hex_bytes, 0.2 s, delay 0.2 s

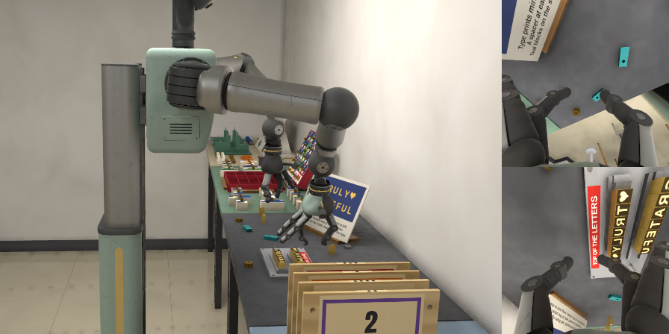R 200 537 1686, -3 99 11, -99 -2 -11, 37, tips 0 -28 145, 23 101 131, 0 26 147, -23 103 129. L 87 483 2007, 3 100 5, -53 5 -85, 44, tips 0 32 145, 23 -103 129, 0 -30 147, -23 -102 129. Base. Camera 611, 0 19 98, 100 -2 0

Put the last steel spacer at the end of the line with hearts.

73675081977F6E5D2FB4E800800800800800800800800800800800800800800800800800800A49800800800800800800800800800800800800800800800
